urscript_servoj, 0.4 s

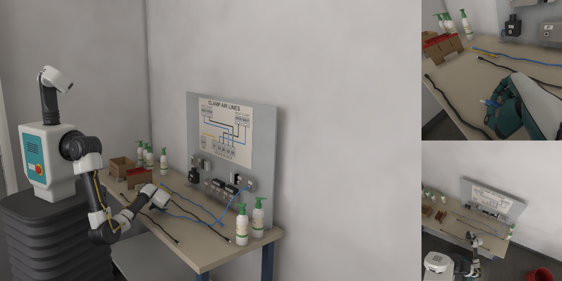R joints -10 20 119 54 -61 19, 394 -152 29, -3 71 -70, 100 4 0, 0, tips 18 36 106, 18 58 108, 6 44 63, -10 41 56, -21 41 51. Torso joints 401. Base. Camera -758 -1304 809, 80 55 -26, 56 -83 0
servoj([-0.1820, 0.3497, 2.0747, 0.9434, -1.0658, 0.3354])
rq_move(255)
set_thumb([0.018, 0.036, 0.106])
set_index([0.018, 0.058, 0.108])
set_middle([0.006, 0.044, 0.063])
set_ring([-0.010, 0.041, 0.056])
set_little([-0.021, 0.041, 0.051])
set_torso([0.401])
set_base([0.000, 0.000, 0.0000])

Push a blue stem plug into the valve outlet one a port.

servoj([-0.1927, 0.4131, 2.0617, 1.0840, -0.9970, 0.3467])
set_thumb([0.019, 0.043, 0.102])
set_index([0.020, 0.051, 0.104])
set_ring([-0.011, 0.043, 0.056])
set_little([-0.021, 0.042, 0.051])
set_base([0.000, 0.000, 0.0001])
